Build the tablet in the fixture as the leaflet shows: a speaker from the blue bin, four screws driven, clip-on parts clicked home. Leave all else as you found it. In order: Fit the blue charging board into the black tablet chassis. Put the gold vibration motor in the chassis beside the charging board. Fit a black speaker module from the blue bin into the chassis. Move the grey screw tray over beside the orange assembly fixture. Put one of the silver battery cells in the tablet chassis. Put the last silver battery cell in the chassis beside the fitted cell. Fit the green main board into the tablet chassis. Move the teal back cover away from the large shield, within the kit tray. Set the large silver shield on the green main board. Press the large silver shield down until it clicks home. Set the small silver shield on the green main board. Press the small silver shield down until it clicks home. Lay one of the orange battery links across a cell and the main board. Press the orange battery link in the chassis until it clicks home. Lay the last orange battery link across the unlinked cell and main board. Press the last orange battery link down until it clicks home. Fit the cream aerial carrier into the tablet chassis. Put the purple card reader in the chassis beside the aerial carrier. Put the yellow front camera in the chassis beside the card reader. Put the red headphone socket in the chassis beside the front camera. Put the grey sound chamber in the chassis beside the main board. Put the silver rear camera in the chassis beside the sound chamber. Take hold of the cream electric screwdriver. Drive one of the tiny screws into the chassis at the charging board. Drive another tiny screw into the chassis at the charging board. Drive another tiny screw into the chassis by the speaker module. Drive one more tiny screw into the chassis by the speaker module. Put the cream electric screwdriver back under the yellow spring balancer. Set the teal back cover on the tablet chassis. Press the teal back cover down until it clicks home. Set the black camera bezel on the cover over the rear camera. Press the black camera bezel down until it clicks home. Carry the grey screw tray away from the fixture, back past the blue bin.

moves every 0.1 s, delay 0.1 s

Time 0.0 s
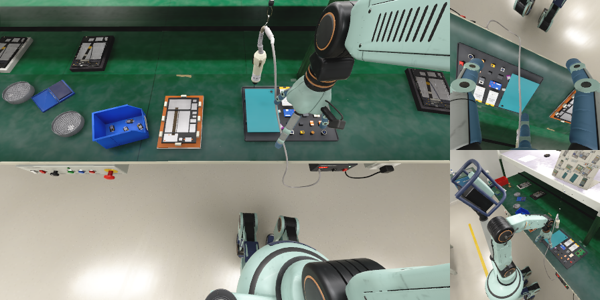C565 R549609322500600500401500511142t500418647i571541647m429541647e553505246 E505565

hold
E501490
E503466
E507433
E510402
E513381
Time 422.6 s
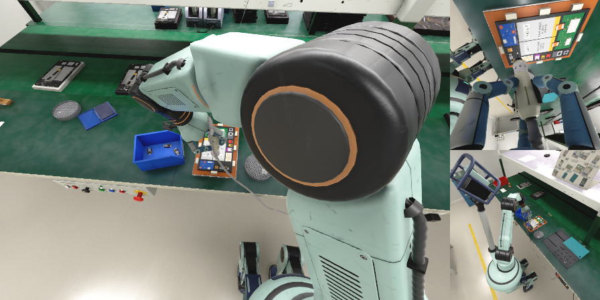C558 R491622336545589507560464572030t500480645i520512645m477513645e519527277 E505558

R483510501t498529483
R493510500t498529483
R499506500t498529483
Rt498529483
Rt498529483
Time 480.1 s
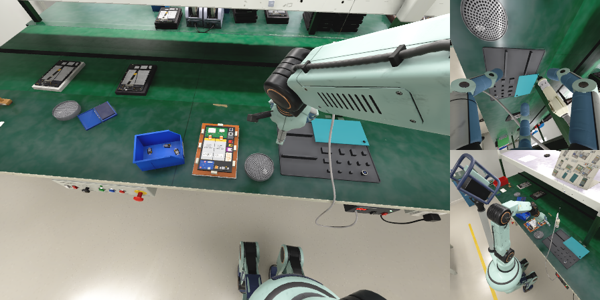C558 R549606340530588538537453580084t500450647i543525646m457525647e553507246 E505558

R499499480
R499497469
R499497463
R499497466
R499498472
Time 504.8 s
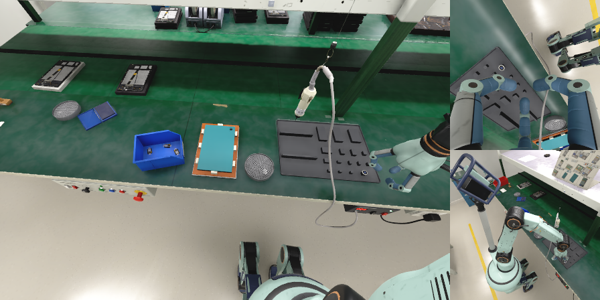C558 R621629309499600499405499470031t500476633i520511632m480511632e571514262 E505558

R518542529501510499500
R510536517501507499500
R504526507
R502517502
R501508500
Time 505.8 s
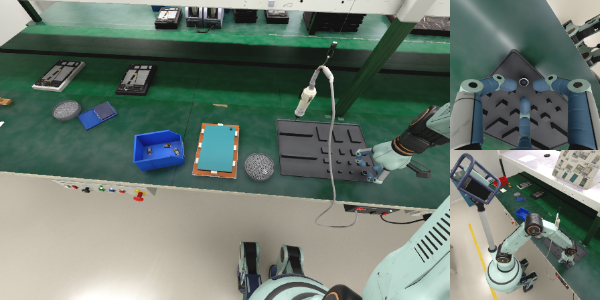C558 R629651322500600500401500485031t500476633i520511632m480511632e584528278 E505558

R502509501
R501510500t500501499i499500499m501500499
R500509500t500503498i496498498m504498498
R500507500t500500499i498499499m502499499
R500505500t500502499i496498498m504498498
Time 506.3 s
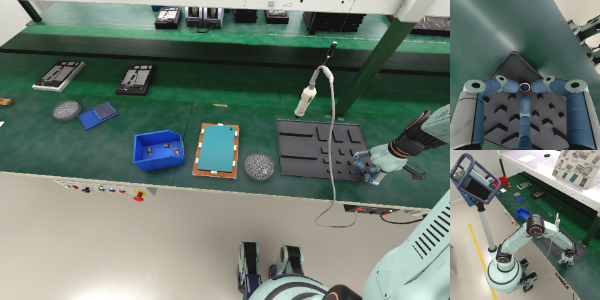C558 R630655322500600500401500484022t500481631i516509631m484509631e586530280 E505558

R500504500t500502500i497498499m503498499
R500503500t500499502i502501502m498501502
R500502500t500500501i500500501m500500501
Rt500499501i502501502m498501502
Rt500505500i497498501m503498501
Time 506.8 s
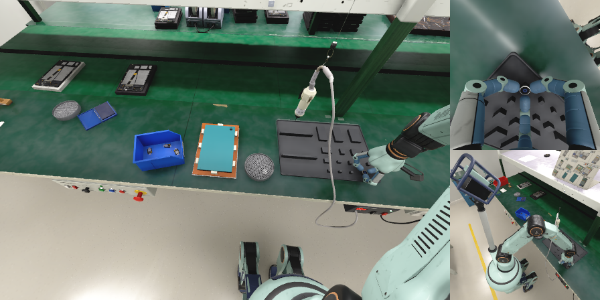C558 R630656322500600500401500484019t500482632i515509632m485508632e587531281 E505558

hold
Rt500505500i496498500m504498500
Rt500499500m502499500
Rt500501499i497499498m503499498
Rt500503497i495497496m505497496
hold
Rt500503498
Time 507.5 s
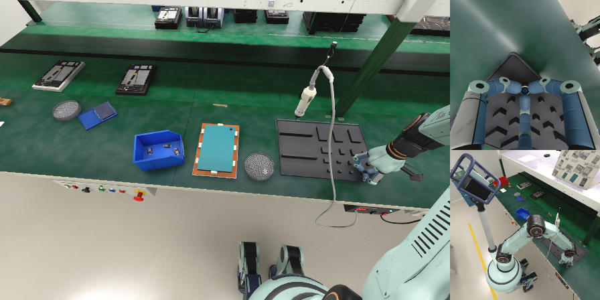C558 R630656322500600500401500485013t500486632i512507632m488507632e587531281 E505558

Rt500503499i496498498m504498498
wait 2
R500500500m504497498
hold
R500499500
R500498500
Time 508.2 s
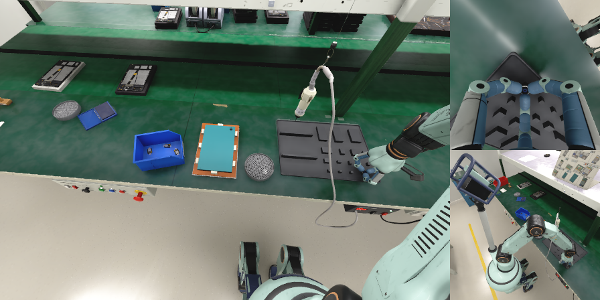C558 R630656322500600500401500485012t500486632i512507632m488507632e587531281 E505558

R500496500
R500495500
R500494500
R500492500
R500490500
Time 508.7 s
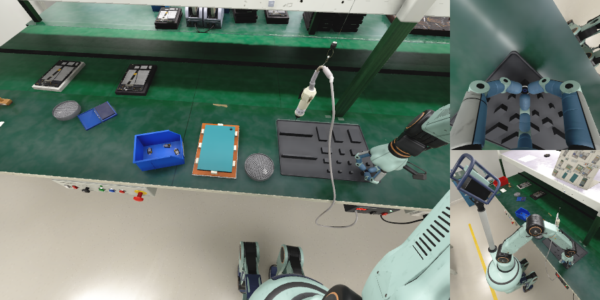C558 R630654322500600500401500485012t500486632i512507632m488507633e586530280 E505558

R500489500
R500493500
hold
hold
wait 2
R497487496500499500500
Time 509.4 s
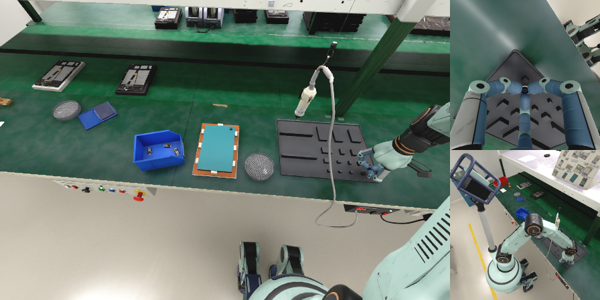C558 R630650322500600500401500485012t500486632i512507632m488507633e584528278 E505558

R492473489500497500500
R482463477500493500500
R474460468500490500500
R469459464500489500500
R465460464499489500500
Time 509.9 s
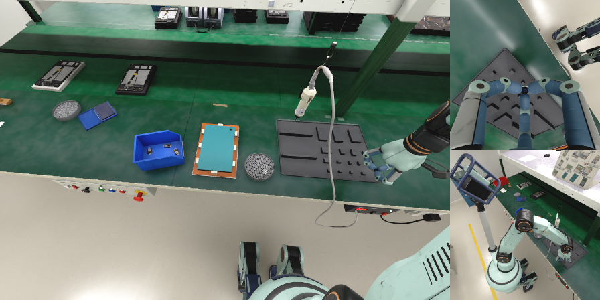C558 R623636313500600501403501475012t500486632i512507632m488507633e574517267 E505558

R458465470499489500500
R450472479499490501500t500503498i497497498m504497497
R443482492499490501500
R438491502499489501500
R437497509499489501500
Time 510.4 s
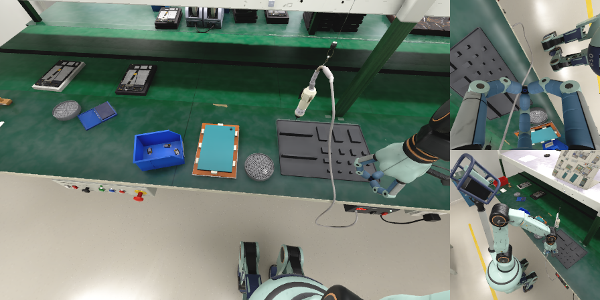C558 R598619301501600501410501457012t500486632i512507632m488507632e554506244 E505558

R435499513499489502500
R435500514500489502500
R437501515500489502500
R439505520500489502500
R442509528500489501500
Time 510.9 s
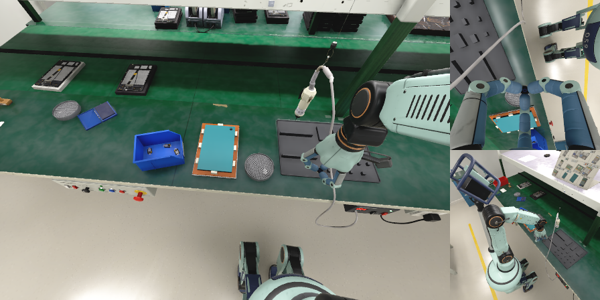C558 R564618308501600500421501439012t500486632i512506632m488506632e553505238 E505558

R449513537500489501500
R454517544500489502500
R460520549500489502500
R465522550501489501500
R465523552501489501500
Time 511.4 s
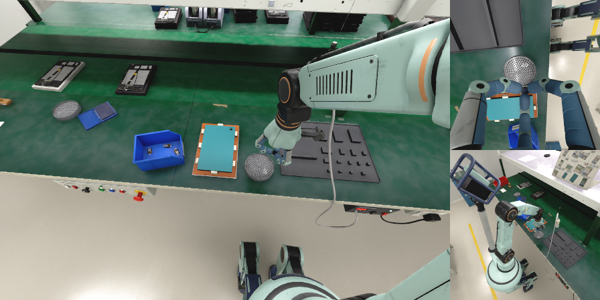C558 R539625328501600499435500424012t500486632i512506632m488506632e551511260 E505558

R465523553501489501500
R466523552501489501500
R466524552501489501500
R466523551501489501500
R468524550501490501500
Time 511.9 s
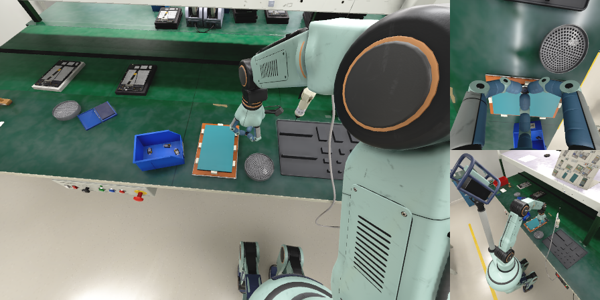C558 R521637356501600499452499412012t500486632i512506632m488506632e541528287 E505558

R475527538501492501500
R484528524502494501500
R492523512
R496517505501499500500
R499508501
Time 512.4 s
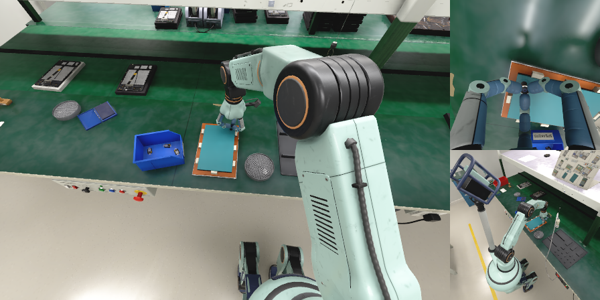C558 R510650374500600500464500407012t500486632i512506632m488506632e533546301 E505558

hold
hold
hold
hold
R500501500
R500502499
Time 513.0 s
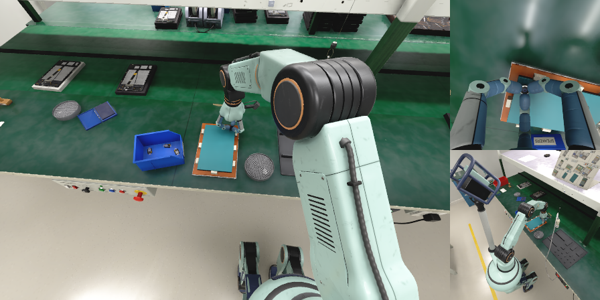C558 R510652374500600500464500407012t500486632i512506632m488506632e533547302 E505558

R501503499
hold
R500501500
R500501500
R500501500
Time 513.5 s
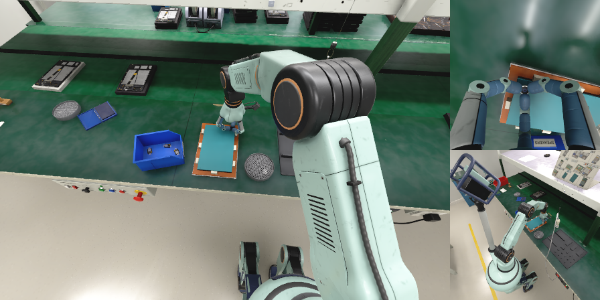C558 R510653374500600500464500407012t500486632i512506632m488506632e533547302 E505558

R500502500
hold
R500502500
hold
Ri497498499m503496498
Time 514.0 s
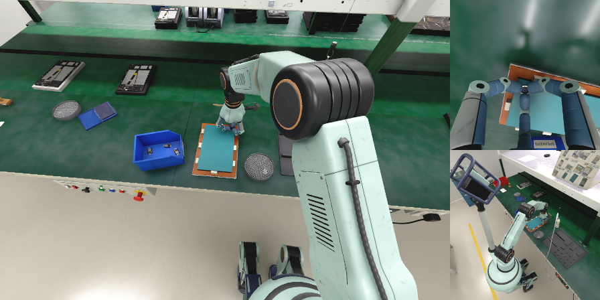C558 R510654374500600500464500407012t500486632i512506632m488506632e533548302 E505558

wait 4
R499501500
hold
Rt500503498i498499499m502498498
Rt500501499i499500499m501499499
Rt500499500i501501500m499501500
Rt500497500i503502500m497502500
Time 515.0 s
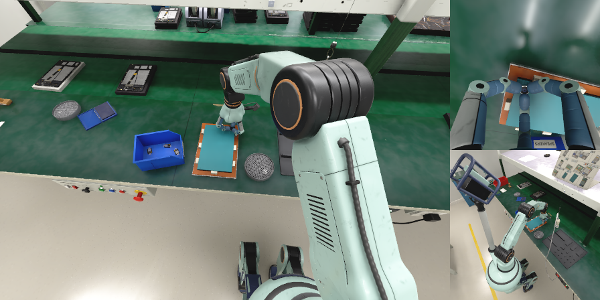C558 R510654374500600500464500407012t500486632i512506632m488506632e533548302 E505558

Rt500495500i504502500m496502500
hold
hold
Rt500500501m498501501
Rt500501500i501501501m498501501
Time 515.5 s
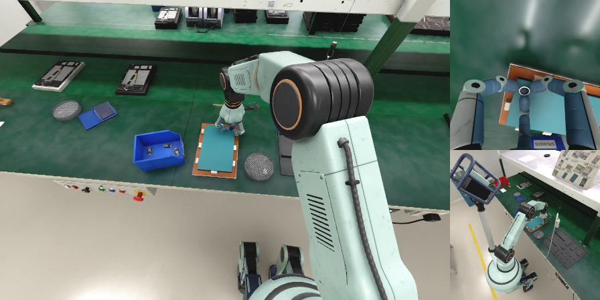C558 R510654374500600500464500407020t500481633i516508632m484508632e533548302 E505558

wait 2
R500499500
R500497500
R500494500
R500492500
R500491500m500501500
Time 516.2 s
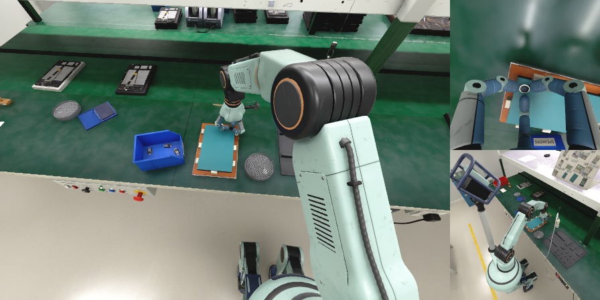C558 R510652374500600500464500407021t500481632i516509633m483508632e533547302 E505558

R500490500
hold
R500498500
hold
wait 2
R499501501t500505500i495498500m504498500
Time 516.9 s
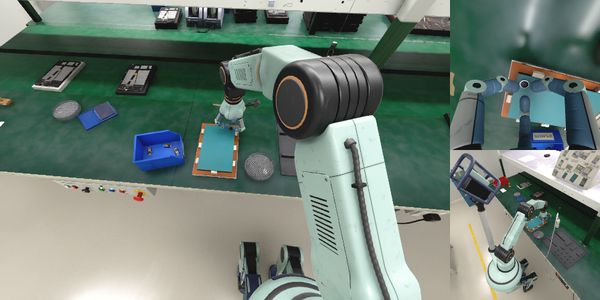C558 R510649373500600500464500407022t500482632i516509633m483509633e533545301 E505558

R499502501
R499502500i495498500m504498500
Rt500504501i495497500m504498500
R500502500i495497500m504498500
R500505500t500504500i495497500m504498500
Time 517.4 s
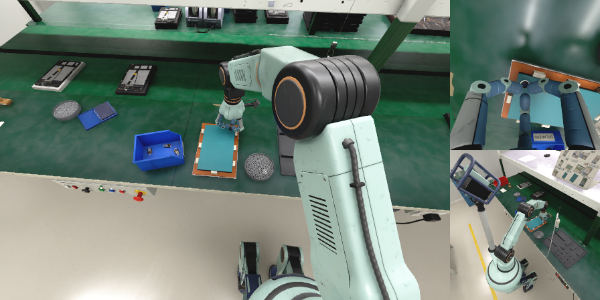C558 R510650374500600500464500407009t500488633i510506633m488507633e533546301 E505558

R500507500t500505500i495497500m504497500
R500507500t500505500m504497500
R500505500t500505500i497498499m505497500
R500504500t500502499i497498498m502499499
R500504500t500504497i495496496m504498497
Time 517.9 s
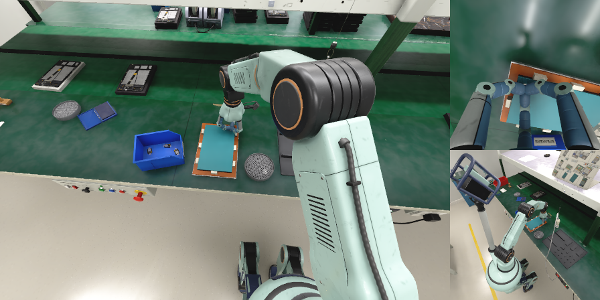C558 R510653374500600500464500407000t500493634i506504634m493504634e533547302 E505558

R500506500t500510492i486491488m513493489
R500508500t500517486i478487478m521488479
R500510500t500520483i475484472m524486474
R500512500i476485474m523487476
R499515500
